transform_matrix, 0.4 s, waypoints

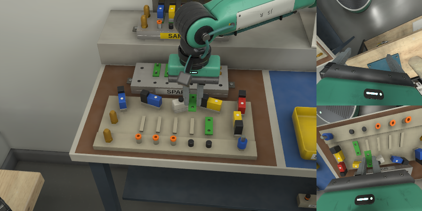R 560 -206 68, 0 0 -100, 82 57 0, 18. L 497 316 220, 0 0 -100, 0 100 0, 110. Base. Camera 226 255 636, 49 -50 -72, -75 -66 -5
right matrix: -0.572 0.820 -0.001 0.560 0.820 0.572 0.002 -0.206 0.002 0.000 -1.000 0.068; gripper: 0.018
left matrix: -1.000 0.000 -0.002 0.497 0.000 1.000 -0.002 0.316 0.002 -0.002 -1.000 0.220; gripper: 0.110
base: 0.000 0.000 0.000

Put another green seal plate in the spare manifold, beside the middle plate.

right matrix: -0.572 0.820 0.001 0.629 0.820 0.572 0.002 -0.297 0.001 0.003 -1.000 0.068; gripper: 0.000
left matrix: -1.000 0.000 -0.001 0.497 0.000 1.000 -0.001 0.315 0.001 -0.001 -1.000 0.220
